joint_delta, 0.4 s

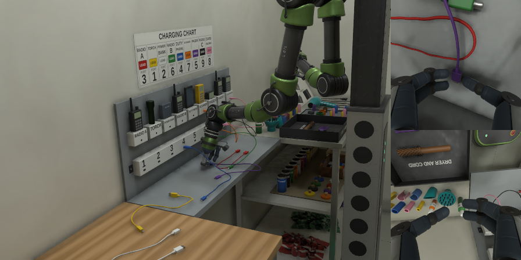R joints 44 -12 126 -20 -77 -131, 338 -489 218, 23 1 -97, 0 100 1, 21, tips 0 -19 129, 12 19 131, -12 19 131. L joints -21 7 73 -24 -77 -61, 515 65 12, 21 -33 -92, 6 94 -33, 21, tips 0 19 129, 12 -19 131, -12 -18 131. Torso joints 816. Base. Camera -281 1555 646, 48 -83 -27, -87 -49 -6

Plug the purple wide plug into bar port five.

R500500500500500500501t500500500i500500500m500500500 L455510501421447514499t500500500i500500500m500500500
